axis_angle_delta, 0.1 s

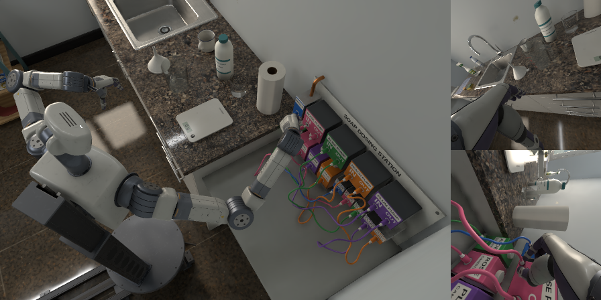R 626 -558 229, 61 -40 -69, 55 84 0, 4, tips 17 32 124, 16 58 126, 6 45 63, -10 43 56, -22 42 51. L 402 198 272, 0 0 -100, -100 0 0, 96, tips 15 12 123, 21 -106 124, 4 -106 125, -13 -107 122, -28 -104 102. Base. Camera -152 -688 1375, 42 26 -87, 47 -88 -4

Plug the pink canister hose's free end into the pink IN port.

right position: 0.1 0.0 0.0; rotation: 0.38 -0.03 -0.93 0.1; gripper: 0.0; thumb: 0.1 1.2 -0.3; index: 0.2 -1.1 -0.4; middle: 0.0 0.0 0.0; ring: 0.0 0.0 0.0; little: 0.1 -0.1 0.1
left position: 0.0 0.0 0.0
base: 0.0 0.0 0.0
